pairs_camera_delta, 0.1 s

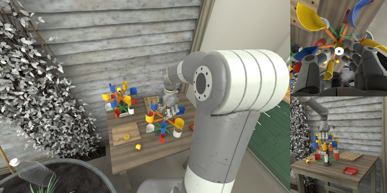R 132 102 777, 0 74 68, 59 55 -60, 26, tips 0 -24 176, 30 22 177, 0 25 178, -30 22 177. Base. Camera 842, 0 -74 -68

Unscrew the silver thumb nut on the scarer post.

position x=+0 y=+0 z=+0 rotation rx=+0.0 ry=-11.4 rz=-10.5 grip=-16 thumb thumb_x=+0 thumb_y=+12 thumb_z=-5 index index_x=+0 index_y=-4 index_z=-1 middle middle_x=+0 middle_y=-8 middle_z=-2 ring ring_x=+0 ring_y=-5 ring_z=-2
